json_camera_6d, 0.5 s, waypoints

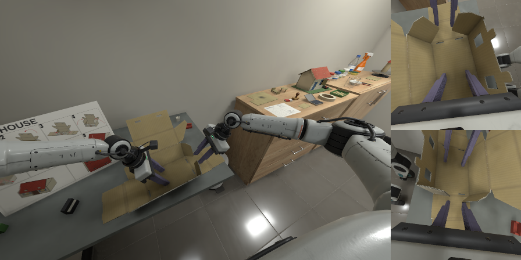R 15 131 628, -49 67 56, -37 -74 56, 37. L -140 203 573, 36 59 72, 44 58 -69, 60. Base. Camera 540, 0 -77 -64
{"right": {"position": [0.015, 0.131, 0.628], "rotation": [-0.785, -0.069, -0.615, -0.372, -0.741, 0.559], "gripper": 0.037}, "left": {"position": [-0.140, 0.203, 0.573], "rotation": [0.824, -0.564, 0.052, 0.438, 0.577, -0.690], "gripper": 0.060}, "base": [0.000, 0.000, 0.000]}

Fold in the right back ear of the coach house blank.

{"right": {"position": [-0.006, 0.147, 0.619], "rotation": [-0.792, -0.053, -0.608, -0.372, -0.747, 0.551], "gripper": 0.012}, "left": {"position": [-0.137, 0.212, 0.578], "rotation": [0.826, -0.561, 0.049, 0.432, 0.575, -0.695], "gripper": 0.060}, "base": [0.000, 0.000, 0.001]}
